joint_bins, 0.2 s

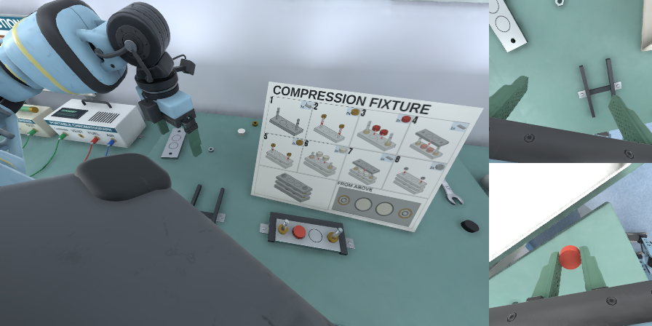R joints 122 54 -95 70 92 -89 -83, 590 -451 104, 0 -1 -100, -99 -15 0, 26. L joints 127 85 -82 134 -78 101 -130, 339 371 173, 0 0 -100, 0 -100 0, 110. Torso joints 392. Base. Head 39 50. Camera 180 48 471, 50 40 -76, 62 -78 0

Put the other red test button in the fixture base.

128 129 129 134 128 128 132 1 128 128 128 128 128 128 128 255 128 128 128 128 128 128
